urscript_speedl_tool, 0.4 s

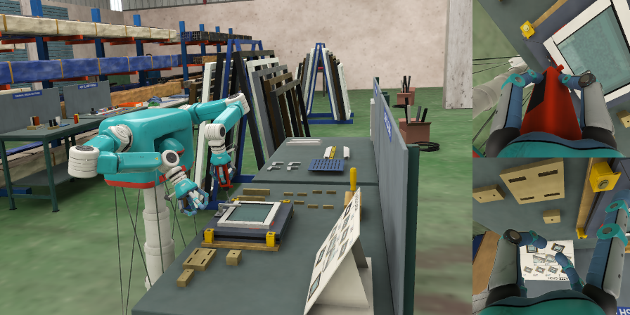R -158 538 1520, 51 83 -25, 83 -39 39, 22, tips 0 -18 111, 96 0 109, 0 17 111, -90 0 114. L -79 512 1853, 11 98 18, 99 -10 -10, 35, tips 0 23 122, 24 0 122, 0 -25 122, -24 0 122. Base. Camera 712, -1 22 97, 100 5 0

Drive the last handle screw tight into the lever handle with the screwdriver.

speedl(in_tool([0.000, 0.000, 0.000, 0.00, 0.00, 0.00]), a=5) # right
rq_move(212) # right
set_thumb([0.000, 0.000, 0.000]) # right
set_index([0.000, 0.000, 0.000]) # right
set_middle([0.000, 0.000, 0.000]) # right
set_ring([0.000, 0.000, 0.000]) # right
speedl(in_tool([0.006, -0.017, 0.000, 0.00, 0.00, 0.00]), a=5) # left
rq_move(214) # left
set_thumb([0.000, 0.000, 0.000]) # left
set_index([0.000, 0.000, 0.000]) # left
set_middle([0.000, 0.000, 0.000]) # left
set_ring([0.000, 0.000, 0.000]) # left
set_base([0.000, 0.000, 0.000])
